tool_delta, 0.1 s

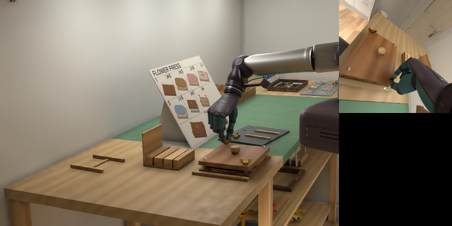R 160 443 1600, -2 100 3, -68 1 -74, 3, tips 15 34 124, 16 60 125, 6 44 74, -10 40 66, -21 39 59. Base. Camera 505, -1 22 98, 100 4 0

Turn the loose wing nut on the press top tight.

R502497502500509565502t500499501i499501500m500500500r501500500l500500500 B500500500
